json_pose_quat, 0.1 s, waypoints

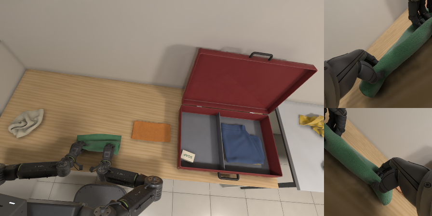R 418 -94 815, 37 3 -93, 92 8 38, 19, tips 13 24 104, 17 56 105, 3 56 105, -10 54 102, -23 55 92. L 418 68 810, 34 -3 -94, -94 9 -34, 11, tips 15 -30 103, 18 -54 106, 4 -54 106, -10 -52 102, -23 -48 92. Base. Camera 180 -328 1965, 45 -7 -89, 7 -99 12
{"right": {"position": [0.418, -0.094, 0.815], "rotation": [0.130, 0.663, 0.724, 0.141], "gripper": 0.019, "thumb": [0.013, 0.024, 0.104], "index": [0.017, 0.056, 0.105], "middle": [0.003, 0.056, 0.105], "ring": [-0.010, 0.054, 0.102], "little": [-0.023, 0.055, 0.092]}, "left": {"position": [0.418, 0.068, 0.810], "rotation": [0.116, -0.661, 0.730, -0.128], "gripper": 0.011, "thumb": [0.015, -0.030, 0.103], "index": [0.018, -0.054, 0.106], "middle": [0.004, -0.054, 0.106], "ring": [-0.010, -0.052, 0.102], "little": [-0.023, -0.048, 0.092]}, "base": [0.000, 0.000, 0.000]}

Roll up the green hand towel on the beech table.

{"right": {"position": [0.418, -0.094, 0.817], "rotation": [0.141, 0.661, 0.721, 0.154], "gripper": 0.028, "thumb": [0.012, 0.019, 0.104], "index": [0.019, 0.059, 0.105], "middle": [0.003, 0.058, 0.105], "ring": [-0.011, 0.058, 0.102], "little": [-0.023, 0.060, 0.092]}, "left": {"rotation": [0.115, -0.663, 0.729, -0.127], "gripper": 0.000, "thumb": [0.017, -0.057, 0.090], "index": [0.017, -0.035, 0.099], "middle": [0.004, -0.043, 0.101], "ring": [-0.011, -0.049, 0.101]}}
